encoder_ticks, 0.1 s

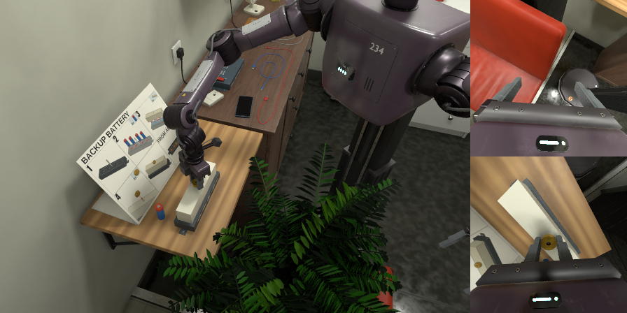R joints 56 37 -73 72 -76 -23 113, 512 -222 964, 0 0 -100, -9 100 0, 31. L joints -26 117 -90 120 56 15 -116, 138 446 1060, 49 -28 -83, -47 -88 3, 110. Torso joints 945. Base. Camera 816 441 1879, -39 -55 -74, -83 56 1
2689,2466,1213,2868,1180,1782,3337,31,1749,3384,1022,3417,2690,2218,732,110,945,0,0,2048

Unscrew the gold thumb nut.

2725,2469,1154,2871,1198,1818,3044,1,1749,3385,1022,3417,2689,2217,732,110,945,0,0,2048
